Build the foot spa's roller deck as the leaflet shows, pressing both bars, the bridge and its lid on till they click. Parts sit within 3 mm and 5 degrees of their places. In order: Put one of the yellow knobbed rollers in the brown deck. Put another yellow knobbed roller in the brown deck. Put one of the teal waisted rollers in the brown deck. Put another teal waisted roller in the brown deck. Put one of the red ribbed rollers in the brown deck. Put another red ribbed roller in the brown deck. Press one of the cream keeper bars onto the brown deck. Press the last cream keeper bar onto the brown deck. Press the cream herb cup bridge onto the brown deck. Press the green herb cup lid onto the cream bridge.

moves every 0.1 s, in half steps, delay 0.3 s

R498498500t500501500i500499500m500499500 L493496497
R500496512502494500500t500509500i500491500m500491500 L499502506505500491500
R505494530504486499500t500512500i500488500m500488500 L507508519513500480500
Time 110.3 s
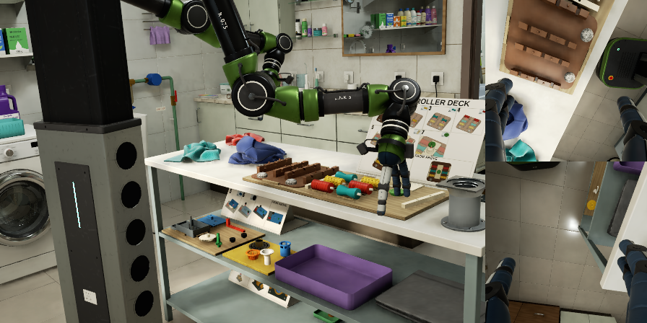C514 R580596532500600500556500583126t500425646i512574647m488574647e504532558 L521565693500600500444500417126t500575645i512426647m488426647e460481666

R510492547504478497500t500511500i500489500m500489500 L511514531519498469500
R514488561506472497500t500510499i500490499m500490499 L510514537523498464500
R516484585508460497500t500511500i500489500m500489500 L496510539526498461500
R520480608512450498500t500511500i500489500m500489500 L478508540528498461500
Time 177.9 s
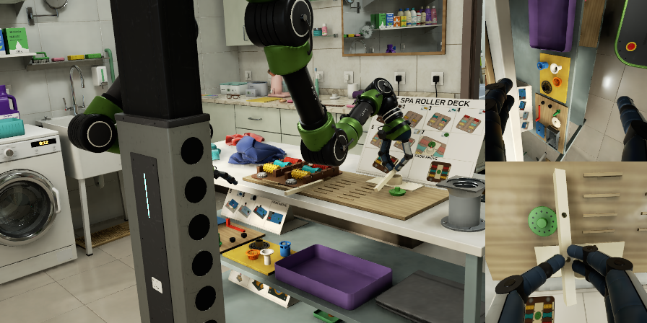C514 R611605640497600502430496571004t500490643i512510646m488513647e550573585 L472625652540585534436553445126t500575645i512426647m488426647e396554588

R454498576
R463498559502498502500
R477498534502498502500
Rt500519491i500484492m500476488
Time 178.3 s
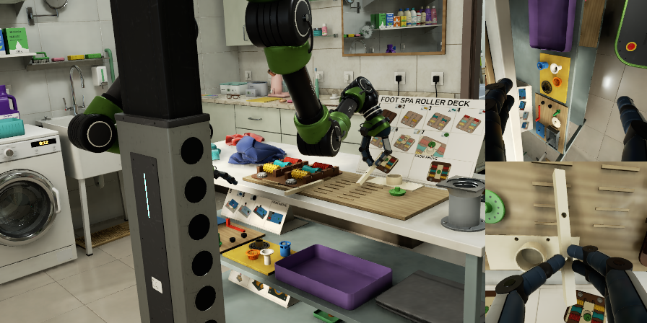C514 R600605658495600504424494565004t500490643i512510646m488513647e548569594 L472625652540585534436553445126t500575645i512426647m488426647e396554588

hold
hold
hold
B498505500
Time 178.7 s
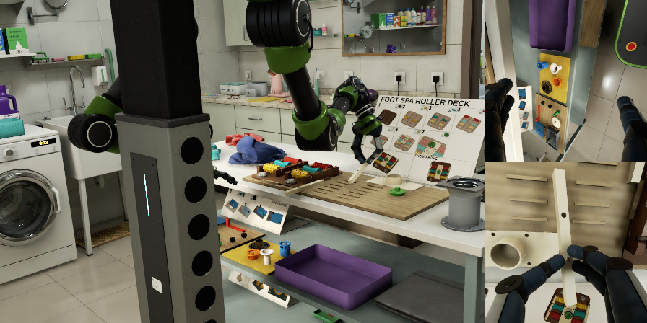C514 R596605665495600504424493565004t500490643i512510646m488513647e547567599 L472625652540585534436553445126t500575645i512426647m488426647e396554587

B495513500
B492524500
B488534500
B484543500
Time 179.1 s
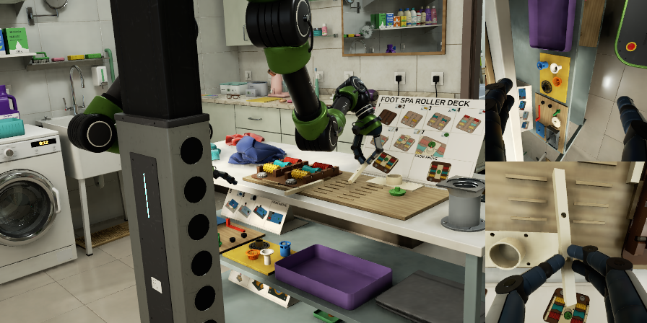C514 R596605665494600505424492565004t500490643i512510646m488513647e547567599 L471625653540585535436553445126t500575645i512426647m488426647e395554588

B481551501
B480557501
B478562501
B477565500
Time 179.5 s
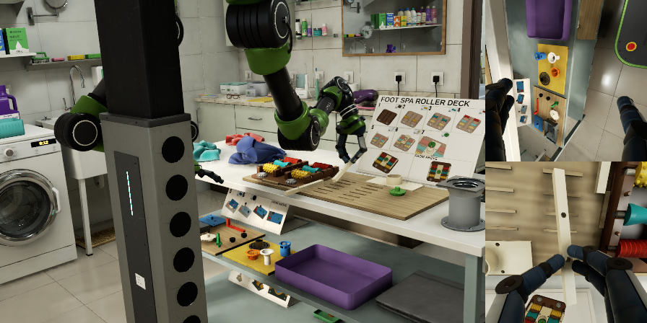C514 R582605673494600505424493564004t500489643i512510646m488513647e535567606 L457625660540585535436553445126t500575645i512426647m488426647e384554594

Rt500518491m500475487 B476567500
Ri500489494m500471484 B475567501
B475566501
B477564501
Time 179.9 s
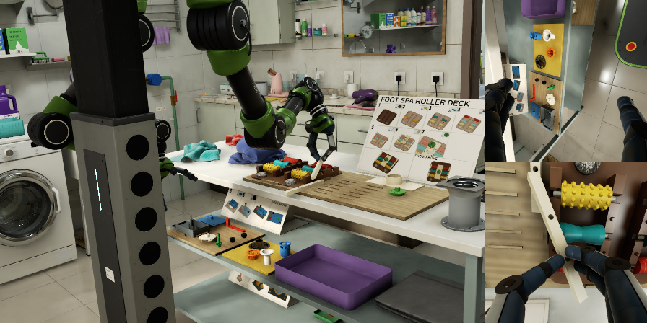C514 R559604686495600504424493564005t500489644i512507644m488516649e512567619 L433625674540585535436553445126t500575645i512426647m488426647e360554607

B479559500
Rm500474486 B481553500
B483546500
B486538501
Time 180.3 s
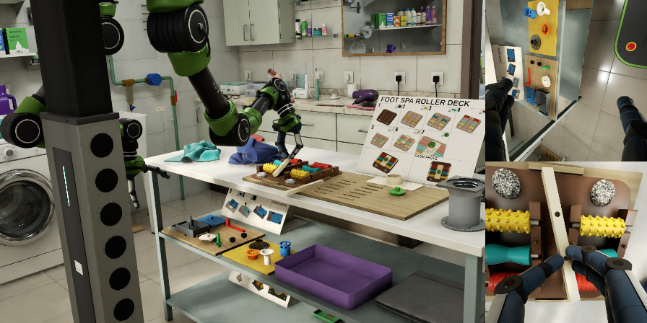C514 R532604701495600504424493564005t500489644i512508644m488513647e487567633 L408625688540585535436553444126t500575645i512426647m488426647e335554621

B490528501
B494518500
B497509500
hold
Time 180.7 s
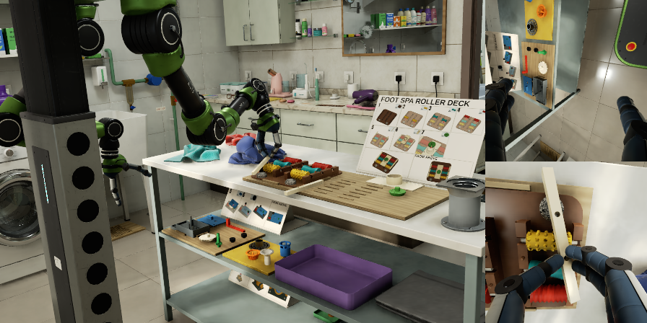C514 R515604710495600504424493564005t500489644i512508644m488513647e468567643 L391625697540585535436553444126t500575645i512426647m488426647e317554632

hold
hold
hold
hold
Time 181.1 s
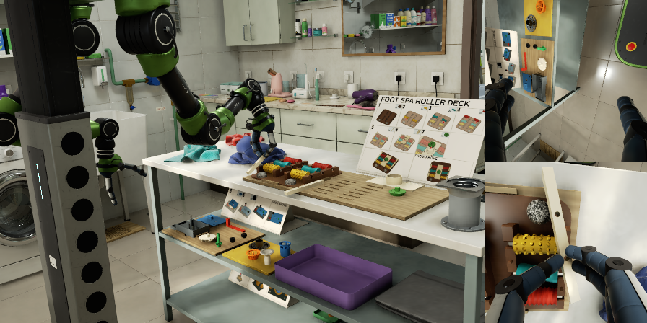C514 R513605712495600504424493564005t500489644i512508644m488513647e464567646 L388625699540585535436553444126t500575645i512426647m488426647e312554634

hold
hold
hold
hold
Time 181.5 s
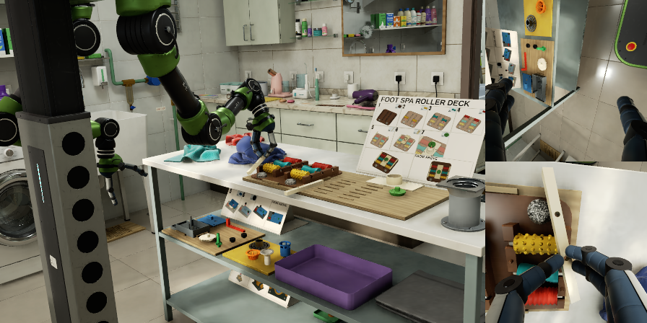C514 R513605712494600505424493564005t500489644i512508644m488513647e464567646 L388625699540585535436553444126t500575645i512426647m488426647e312554634

R509498507500504500500
R521498517500510500500t500519492i500489495m500473485
R545498537498522500500
R561498551498530500500
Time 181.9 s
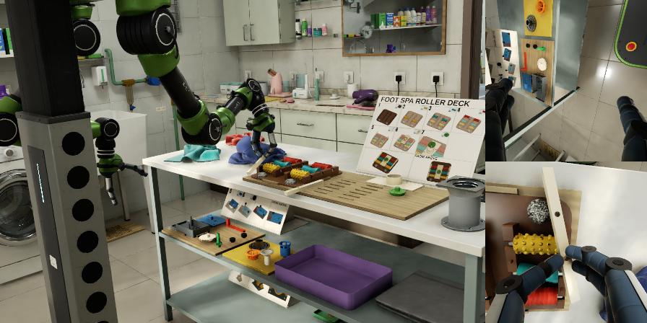C514 R513605712494600504424493564005t500489644i512508644m488513647e464567646 L388625699540585535436553444126t500575645i512426647m488426647e312554634

R563498553498534502500
R556498544498532500500t500521490
R542498534498524500500
R532500525500514500500
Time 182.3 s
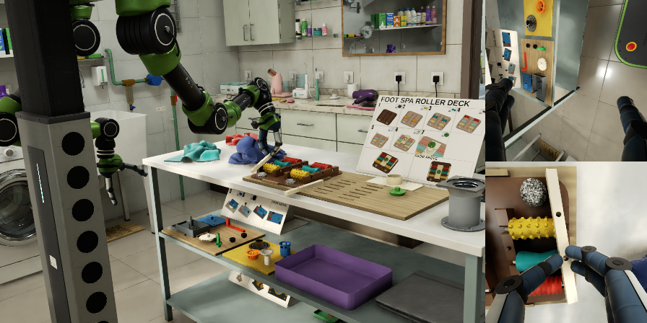C514 R519605717494600504430493572005t500487645i512507644m488512646e469560653 L388625699540585535436553444126t500575645i512426647m488426647e312554634

R521500515
R511500506504502497500
hold
Ri500490496
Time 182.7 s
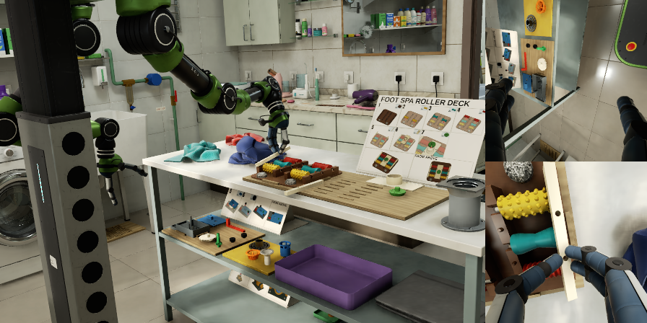C514 R528605725494600503443494582005t500487645i512507644m488512647e477546662 L388625699540585535436553444126t500575645i512426647m488426647e312554634

hold
R500500498500500500500
R500500502495498509500
R503498504491494518500
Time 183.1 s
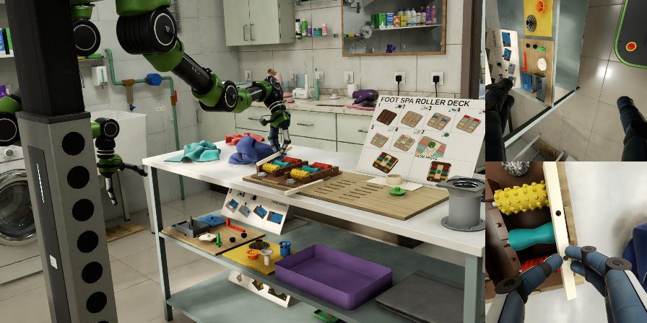C514 R529605725495600504443494582005t500487645i512507644m488512647e478544663 L388625699540585535436553444126t500575645i512426647m488426647e312554634

R505496505489494522500
R502496500491496518500e543354552
R497498496495498509500
R493502493
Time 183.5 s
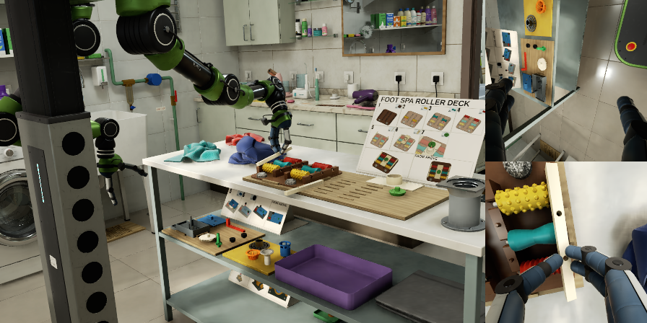C514 R529605726488599500442493581005t500487645i512508645m488512646e480539666 L388625699540585535436553444126t500575645i512426647m488426647e312554634

R495504493
hold
Re502502500
hold
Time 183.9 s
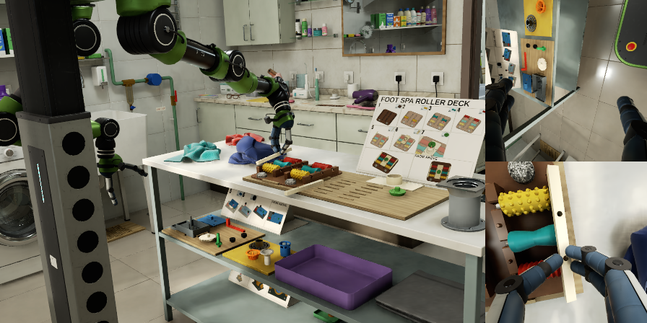C514 R529605726483598497441492581005t500487645i512508645m488512646e485521672 L388625699540585535436553444126t500575645i512426647m488426647e312554634

hold
hold
hold
hold
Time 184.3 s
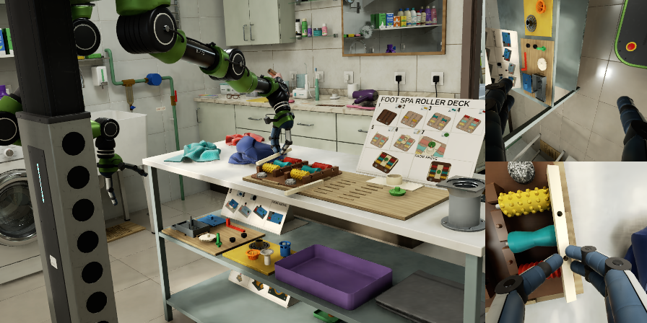C514 R529606726483598497441492581005t500487645i512508645m488512646e485520672 L388625699540585535436553444126t500575645i512426647m488426647e312554634

hold
R497498496e507482507
R495498495e508466511 B502500500
R493498493500500502500e506458513 B503499500
R493498495 B503499500
R495500495 B502500500
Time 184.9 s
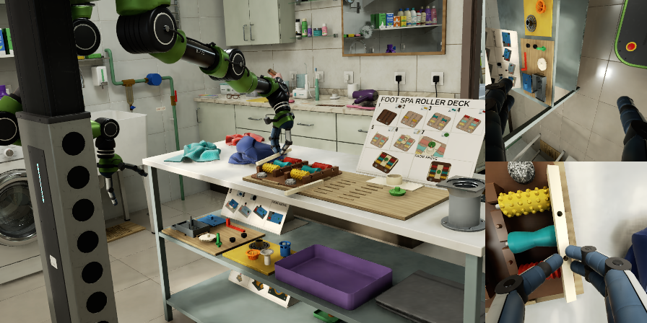C514 R529606726483598497441492580005t500487645i512508645m488512646e485520672 L388625699540585535436553444126t500575645i512426647m488426647e312554634

R497496496500500500500
hold
hold
Rt500522489i500491496
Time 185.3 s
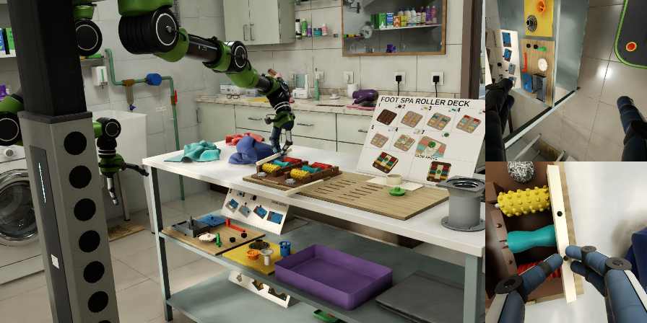C514 R529606726482598497441492581005t500487645i512508645m488512646e487514674 L389625700540585535436553444126t500575645i512426647m488426647e313554634

hold
hold
R500494498 L500496498
R498482498e500486500 L500484498e500486500
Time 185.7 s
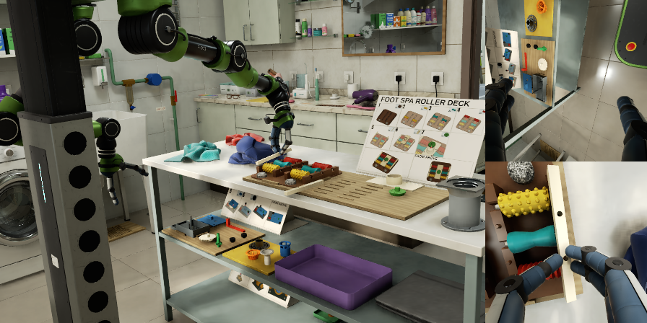C514 R528606726482598497441492581005t500488645i512508645m488512646e487514675 L389625700540585535436553444126t500575645i512426647m488426647e313554634

R498464498e500466500 L498466498e500468500
R497446496e500448500 L500446498e502454500
R499432496e502440500 L500434498e500446500
R499432496e500442500 L500434498e500444500
R499434496e500444500 L500438498e500444500
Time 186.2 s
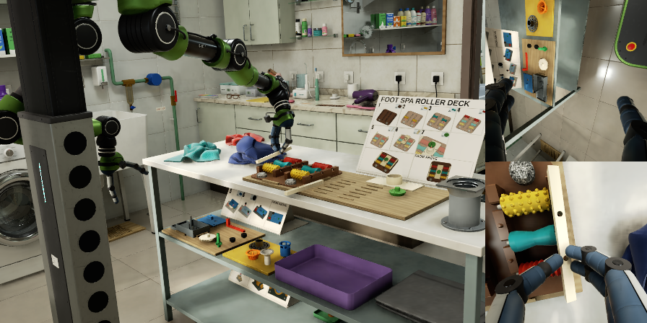C514 R529603726482598497441492581005t500488645i512508645m488512646e487511675 L389622700540585535436553444126t500575645i512426647m488426647e313552634

R497442496e500448500 L498442498e500444500
R497442496e500448500 L500444498e500446500
R497448496e500452498 L500450498e502446502
R497462496e499466496 L500464498e502454502
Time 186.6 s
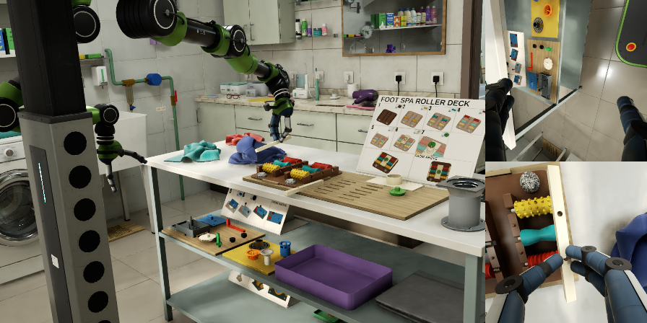C514 R529592726482598497441492581005t500488645i512508645m488512646e487500675 L389611700540585535436553444126t500575645i512426647m488426647e313542634

hold
hold
R499498496
hold
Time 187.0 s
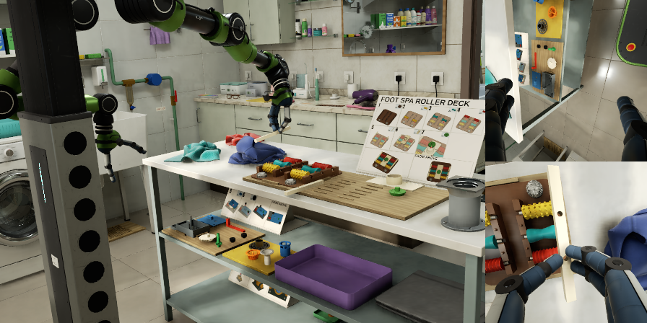C514 R528584726482598497441492581005t500488645i512508645m488512646e487492675 L389603700540585535436553444126t500575645i512426647m488426647e313533634

hold
hold
hold
R495502497
R489512496498500502500
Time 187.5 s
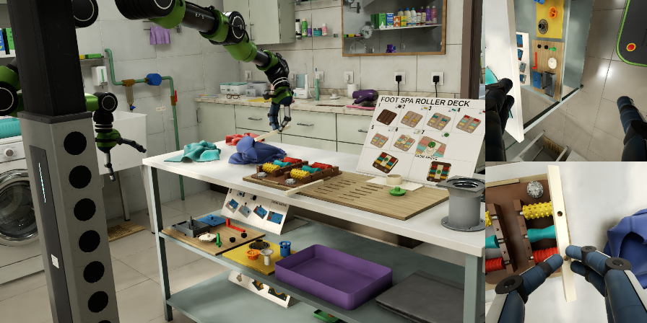C514 R529583726482598497441492581005t500488645i512508645m488512646e487491675 L389602700540585535436553444126t500575645i512426647m488426647e313532634

R481526495
R470540491497498505500e477576483
R459550486497498505500e472586480
R447558476495498507500e465606469
R440560469495498507500
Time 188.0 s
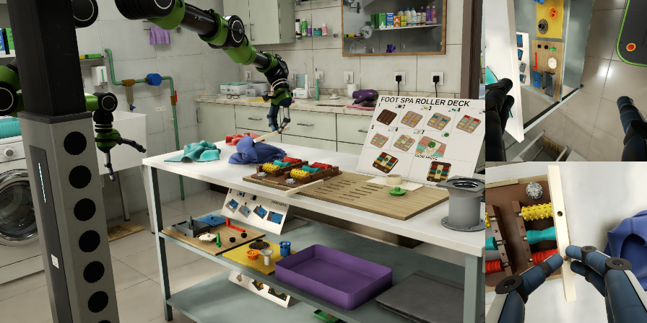C514 R527585726481598496441492581005t500488645i512508645m488512646e486496674 L389602700540585535436553444126t500575645i512426647m488426647e313532634

R437558462495498507500
R434552456495496507500
R438544453495496509500
R444536454
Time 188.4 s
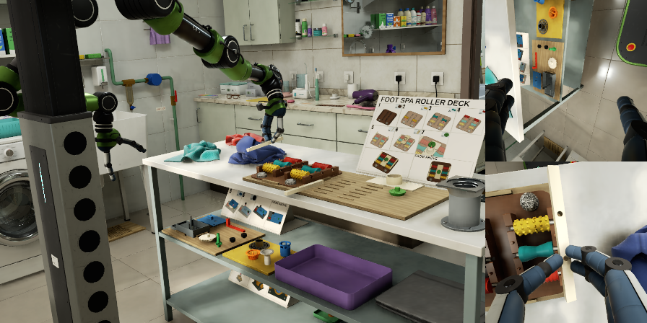C514 R521593724479597494441492580005t500488645i512508645m488512646e480512669 L389602700540585535436553444126t500575645i512426647m488426647e313532634

R455526463497500507500
R467516473
R481506485
hold
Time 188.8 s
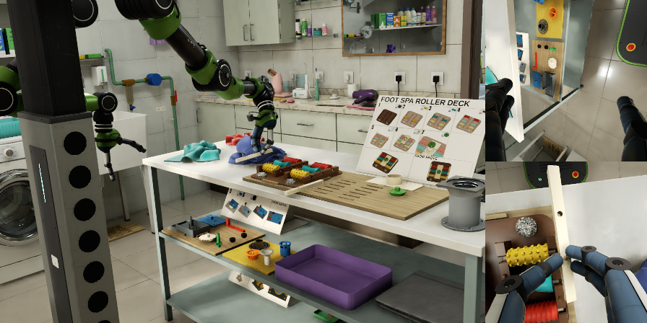C514 R509603716474596490439492579005t500488645i512508645m488512646e473529661 L389602700540585535436553444126t500575645i512426647m488426647e313532634

R497500496
hold
hold
hold
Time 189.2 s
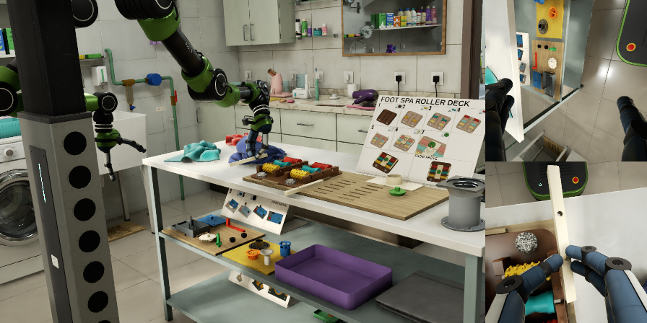C514 R505605712473596490440492579005t500488645i512508645m488512646e470534657 L389602700540585535436553444126t500575645i512426647m488426647e313532634

B505499500
B517497500
Ri500492497 B532494500
B543491500
B548490501
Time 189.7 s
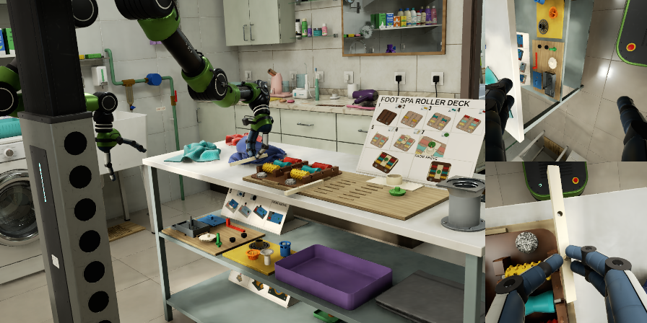C514 R505605713473596490440492579005t500488645i512508645m488512646e471534657 L390602700540585535436553444126t500575645i512426647m488426647e314532635

B546491501
B537493500
B523495500
hold
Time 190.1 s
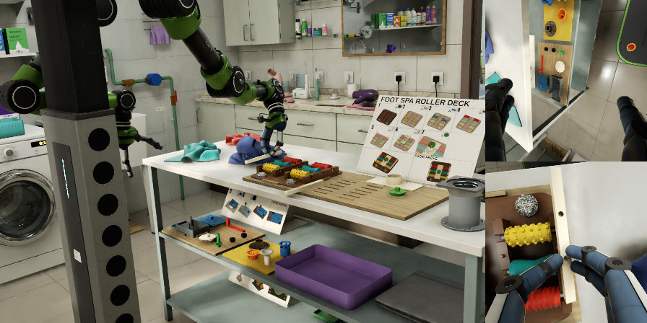C514 R522605722473596489440491579005t500488645i512508645m488512646e485533665 L406602709540585535436553444126t500575645i512426647m488426647e328532643

hold
R493494493 L493498495
hold
hold
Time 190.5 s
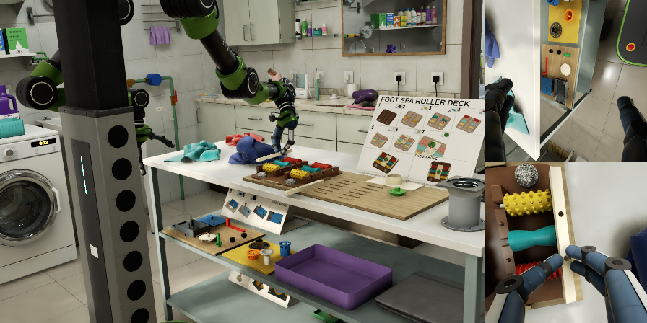C514 R530606727472595489440491579005t500488645i512508645m488512646e494535670 L414602714540585535436553444126t500575645i512426647m488426647e337531647

hold
hold
hold
hold
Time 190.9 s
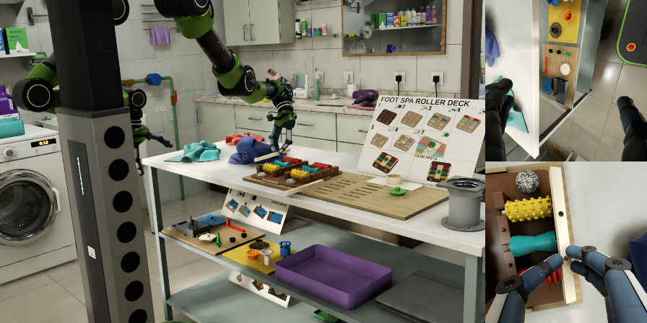C514 R528605726473596489440492579005t500488645i512508645m488512646e494534671 L412602713540585535436553444126t500575645i512426647m488426647e337532648

hold
hold
hold
R504504499500498500500
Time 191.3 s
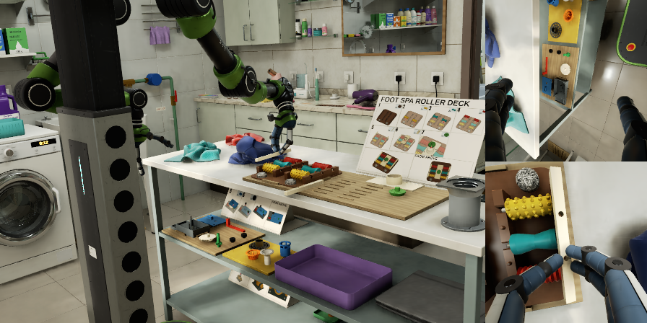C514 R528605726473596489440492579005t500488645i512508645m488512646e494534670 L412602713540585535436553444126t500575645i512426647m488426647e337532648

R506508499500496500500
R504512499
R502516498
R500516498
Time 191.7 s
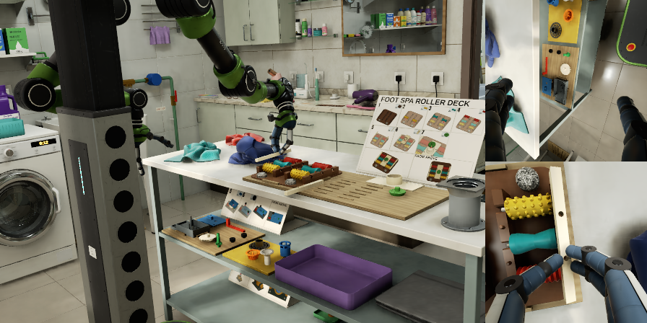C514 R529606726473596489439492579005t500488645i512508645m488512646e494534671 L413602713540585535436553444126t500575645i512426647m488426647e337532648

R500518498
R500514498
R500512498
hold
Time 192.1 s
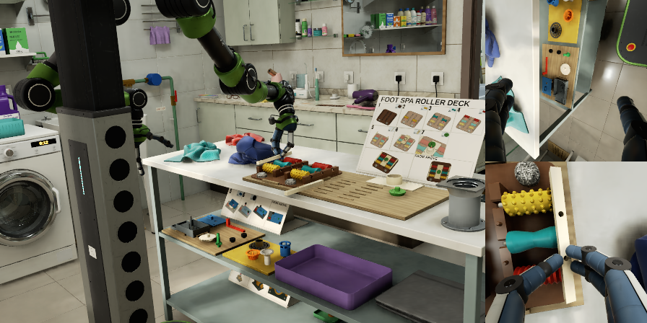C514 R529608726473596489438492578005t500488645i512508645m488512646e495532672 L412602713540585535436553444126t500575645i512426647m488426647e337532648

hold
hold
R499502496
R499494496502500502500
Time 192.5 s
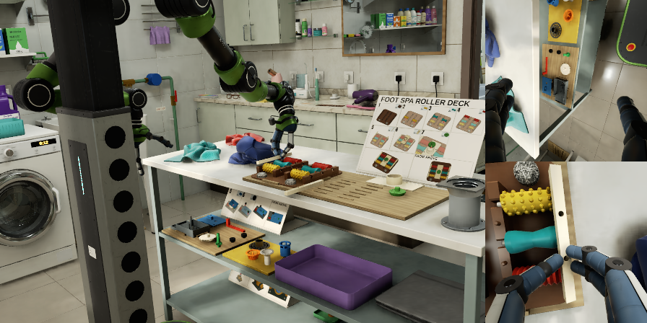C514 R529609726473596489438492578005t500488645i512508645m488512646e495531673 L412602713540585535436553444126t500575645i512426647m488426647e337532648

R499492496513500508500
R501492494525498516500
R503494491534498523500
R502494489536500524500
R501496494527500518500
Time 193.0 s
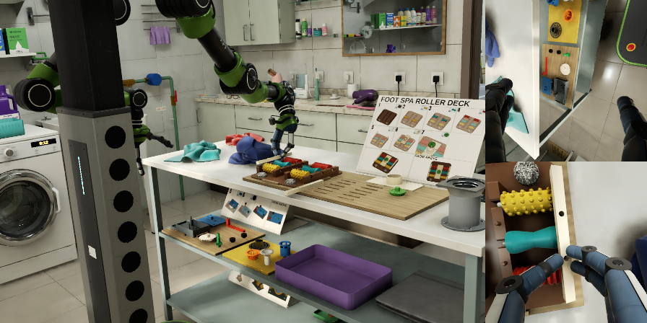C514 R529608726472595489438491578005t500488645i512508645m488512646e495533671 L412602713540585535436553444126t500575645i512426647m488426647e337532648

hold
R500498500505500503500
hold
hold
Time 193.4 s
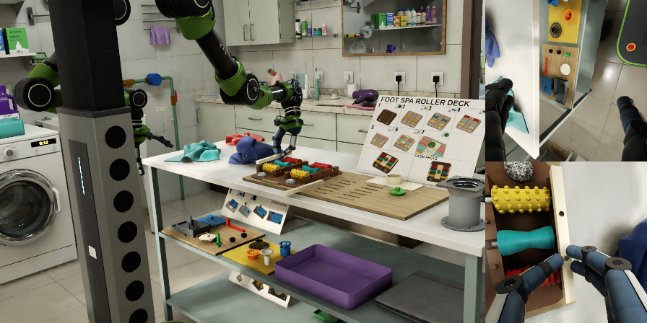C514 R529608726459591508441467573005t500488645i512508645m488512646e495540662 L412602713540585535436553444126t500575645i512426647m488426647e337532648

hold
R499498496
R499500496498498502500i500490496
R499502496497496507500
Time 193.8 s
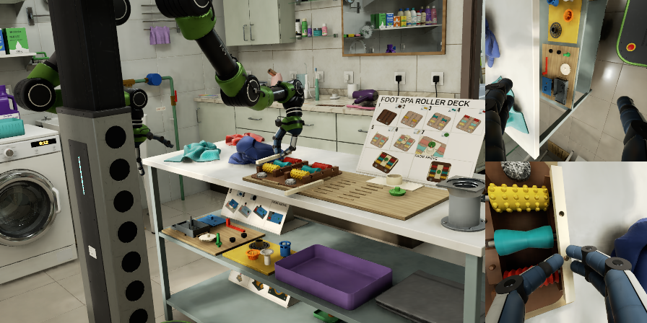C514 R529607726458590510441465573005t500488645i512508645m488512646e496541661 L412602713540585535436553444126t500575645i512426647m488426647e337532648

R499502496495496507500
R500502498
R500506498
R500508498
R500508498
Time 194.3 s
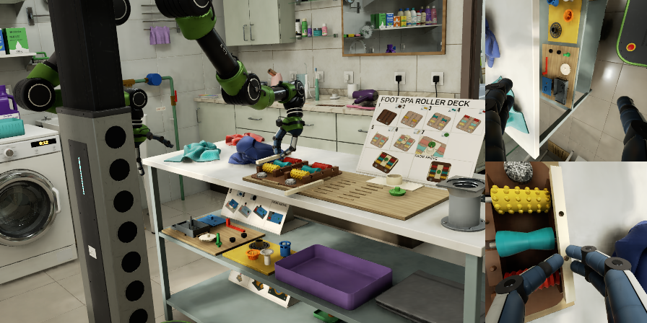C514 R529608725455589508441464572005t500488645i512508646m488512646e497539662 L412602713540585535436553444126t500575645i512426647m488426647e337532648

R500508498
R500508498
hold
hold
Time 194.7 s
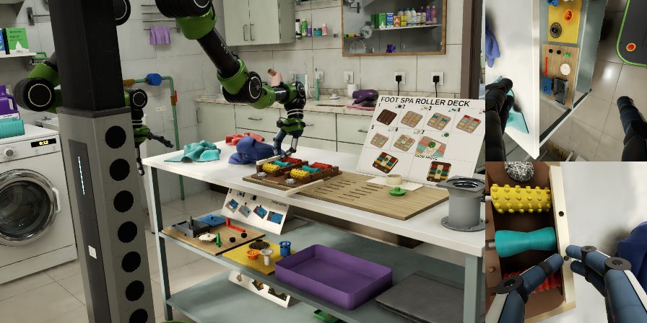C514 R529609725455589507441465572005t500488645i512508646m488512646e497538663 L412602713540585535436553444126t500575645i512426647m488426647e337532648

hold
hold
hold
R498504498
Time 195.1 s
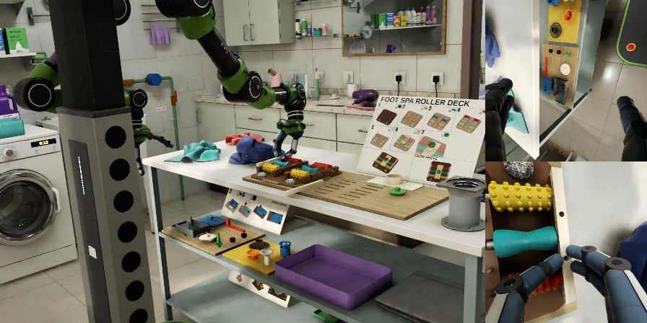C514 R529610725455589507441465573005t500488645i512508646m488512646e498538664 L412602713540585535436553444126t500575645i512426647m488426647e337532648

R498512498
R496522499
R495528497
R493530497
R495526497t500522489i500484493m500479491
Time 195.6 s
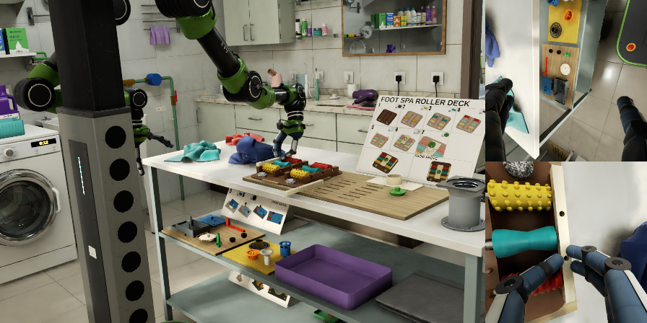C514 R529611726455589507441464572005t500488644i512509646m488512646e498538664 L412602713540585535436553444126t500575645i512426647m488426647e337532648

R495520497
R497510496
R497502496
R497494496
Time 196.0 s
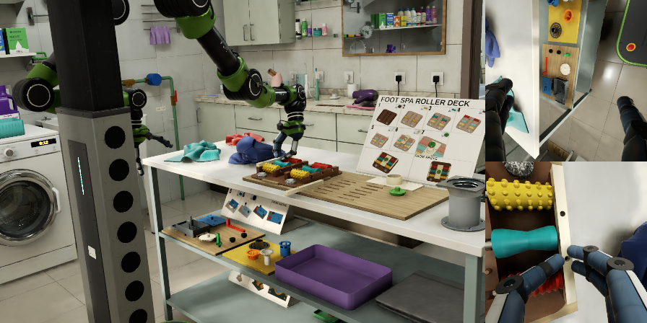C514 R529611726455589507441464572005t500489644i512510645m488513647e498536665 L412602712540585535436553444126t500575645i512426647m488426647e337532648

R498494498
R498494498
hold
hold
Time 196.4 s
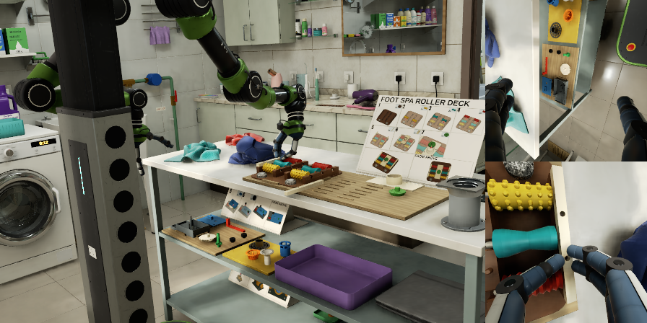C514 R529611725455589507441464573005t500489644i512509646m488513647e498538664 L412602713540585535436553444126t500575645i512426647m488426647e337532648

Rt500511495i500492497m500489496
R500498498t500501500i500501500m500500501
Rt500499500i500502500m500502500
R499496496t500498500i500503500m500503500
R500480486t500497499i500505500m500503499
R501462469t500494500i500507500m500505499
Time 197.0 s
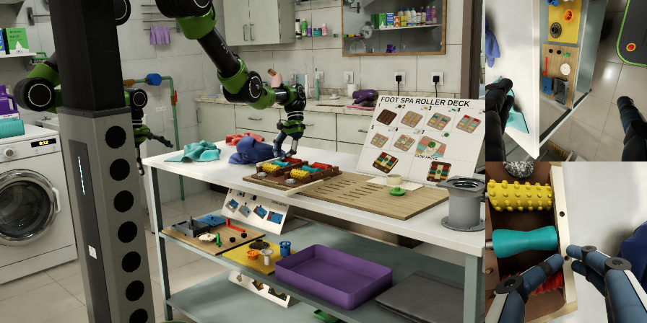C514 R529611725455589507441465573006t500488645i512509646m488513648e497538664 L412602713540585535436553444126t500575645i512426647m488426647e337532648

R506464434498498490500i500507500m500503499
R506478400497498482500t500496501i500505501
R507494371496496476500
R508500361496494474500
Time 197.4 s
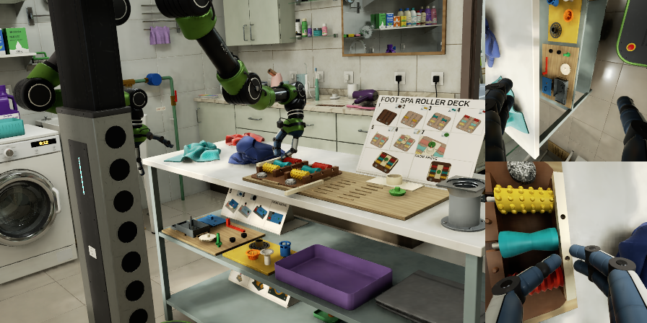C514 R530608724455589507441465573014t500484644i512514646m488517647e497540662 L412602713540585535436553444126t500575645i512426647m488426647e337532648

R509504357496498474500i500501500
R509504357494506475500
R509504357494510477500
R510504359494510477500
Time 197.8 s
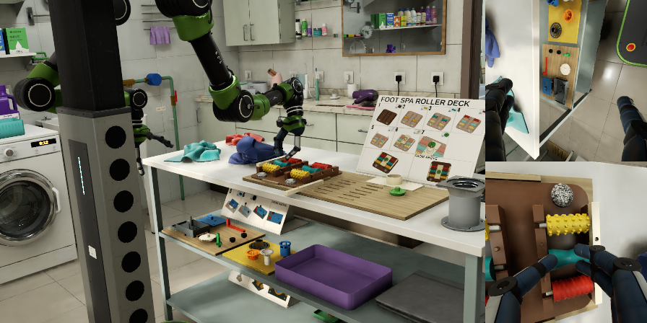C514 R532605705466594505436473572021t500481645i512518647m488519646e488552646 L412602713540585535436553444126t500575645i512426647m488426647e337532648

R510504359494506477500
R508504361494504475500
R507504369494502477500
R507504381495502479500
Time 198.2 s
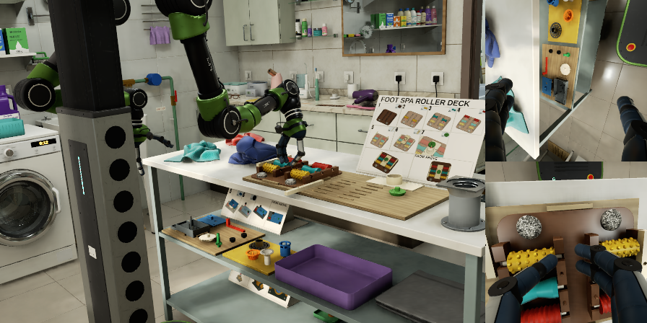C514 R534606681480598504436484575021t500480645i512519647m488519646e478560628 L412602713540585535436553444126t500575645i512426647m488426647e337532648

R507504404495502483500
R504502426496502487500
R503502455
hold
